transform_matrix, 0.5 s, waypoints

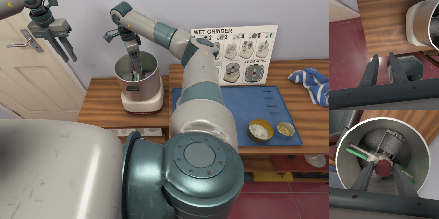R 676 -21 175, -1 0 -100, 93 38 -1, 53. L 623 247 286, 0 0 -100, 0 -100 0, 29. Base. Camera 26 -210 767, 55 6 -83, 1 -100 -6
right matrix: -0.377 0.926 -0.007 0.676 0.926 0.377 -0.003 -0.021 0.000 -0.008 -1.000 0.175; gripper: 0.053
left matrix: 1.000 0.002 -0.003 0.623 0.002 -1.000 -0.002 0.247 -0.003 0.002 -1.000 0.286; gripper: 0.029
base: 0.000 0.000 0.000

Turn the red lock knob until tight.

right matrix: -0.999 -0.054 -0.006 0.676 -0.054 0.999 0.003 -0.021 0.006 0.003 -1.000 0.175
left matrix: 1.000 0.004 -0.002 0.623 0.004 -1.000 -0.002 0.247 -0.002 0.002 -1.000 0.285
base: 0.000 -0.001 0.000
